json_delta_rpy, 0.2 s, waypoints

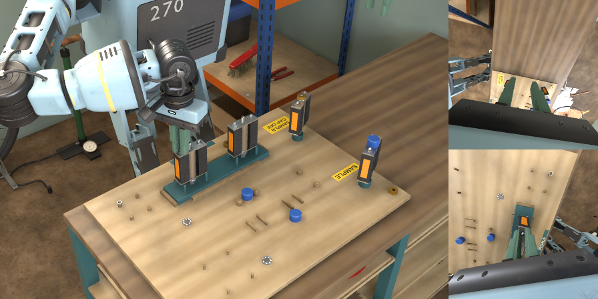R 380 -217 985, 0 0 -100, -90 -43 0, 9. L 436 299 1176, 0 0 -100, 100 2 0, 32. Base. Camera 1187 -723 1762, -61 47 -64, 61 79 0

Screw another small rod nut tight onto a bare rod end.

{"right": {"position": {"x": -0.3, "y": -0.1, "z": 0.4}, "rotation": {"roll": 0.1, "pitch": 0.0, "yaw": 0.1}, "grip": 0.17}, "left": {"position": {"x": -0.5, "y": 0.0, "z": 0.0}, "rotation": {"roll": 0.3, "pitch": -0.6, "yaw": -0.3}, "grip": 0.30}, "base": {"forward": 0.0, "left": -0.1, "turn_left": 0.0}}
